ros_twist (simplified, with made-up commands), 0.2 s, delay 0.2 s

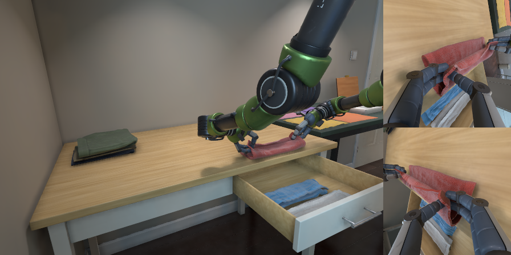R 551 -154 861, 18 67 -72, 38 -72 -58, 0, tips 0 -6 142, 12 5 144, -12 6 144. L 552 88 863, 17 -68 -72, -39 -71 58, 0, tips 0 6 143, 12 -6 145, -12 -9 145. Base. Camera -130 625 1184, 89 -37 -26, -39 -92 -5

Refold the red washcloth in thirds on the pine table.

right_twist: {linear: {x: 0.007, y: -0.001, z: -0.007}, angular: {x: 0.09, y: 0.30, z: -0.22}}
right_gripper: {position: 0.000}
right_thumb: {thumb_x: 0.000, thumb_y: 0.000, thumb_z: 0.000}
right_index: {index_x: 0.000, index_y: 0.000, index_z: 0.000}
right_middle: {middle_x: 0.000, middle_y: 0.000, middle_z: 0.000}
left_twist: {linear: {x: 0.006, y: 0.001, z: -0.010}, angular: {x: -0.05, y: 0.34, z: 0.22}}
left_gripper: {position: 0.000}
left_thumb: {thumb_x: 0.000, thumb_y: 0.000, thumb_z: 0.000}
left_index: {index_x: 0.000, index_y: 0.000, index_z: 0.000}
left_middle: {middle_x: 0.000, middle_y: 0.000, middle_z: 0.000}
cmd_vel: {linear: {x: 0.000, y: 0.000}, angular: {z: 0.00}}
